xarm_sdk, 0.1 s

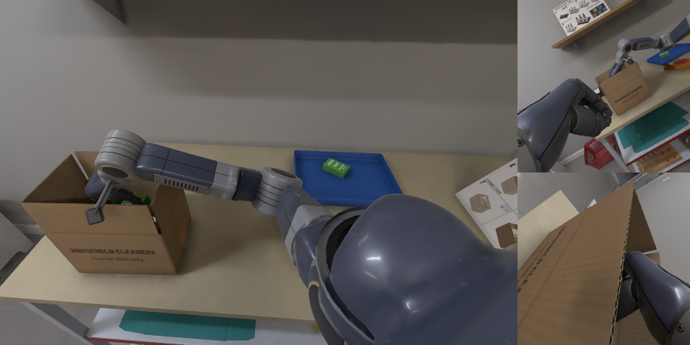R 622 -112 179, 20 -28 -94, 81 59 0, 67, tips 15 6 125, 21 88 125, 4 87 125, -13 88 122, -27 86 110. L 397 343 352, 9 -50 -86, -51 72 -47, 0, tips 15 -41 123, 21 -51 125, 5 -50 125, -13 -51 122, -28 -53 109. Base. Head -45 41. Camera 93 -59 630, 53 -54 -65, -71 -70 0
right.set_servo_cartesian([621.6, -112.1, 179.1, -179.9, 20.0, 125.9])
right.set_gripper_position(591)
right.move_thumb(14.6, 5.8, 124.6)
right.move_index(20.9, 87.7, 125.3)
right.move_middle(3.7, 87.4, 125.2)
right.move_ring(-12.8, 87.6, 122.0)
right.move_little(-26.7, 86.2, 110.0)
left.set_servo_cartesian([397.2, 342.7, 352.2, -151.5, -10.9, -150.9])
left.set_gripper_position(0)
left.move_thumb(14.6, -41.1, 123.3)
left.move_index(21.0, -51.1, 125.4)
left.move_middle(4.5, -49.5, 124.6)
left.move_ring(-12.6, -50.9, 121.9)
left.move_little(-27.9, -52.6, 109.0)
base.move(0.0, 0.0, 0.0)
head.move(-45.3, 40.7)

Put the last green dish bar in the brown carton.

right.set_servo_cartesian([620.2, -117.5, 234.9, -180.8, 19.6, 123.1])
right.move_thumb(14.7, 6.1, 124.5)
right.move_index(20.8, 87.8, 125.2)
right.move_ring(-12.7, 87.0, 122.0)
right.move_little(-27.4, 89.2, 109.5)
left.set_servo_cartesian([397.2, 343.0, 352.1, -151.5, -10.8, -150.9])
left.move_thumb(14.8, -43.5, 123.0)
left.move_index(21.2, -48.2, 124.3)
left.move_middle(4.6, -48.5, 124.3)
left.move_ring(-12.6, -51.3, 121.9)
left.move_little(-27.9, -53.0, 109.0)
base.move(0.1, 0.0, 0.0)
head.move(-45.2, 40.8)
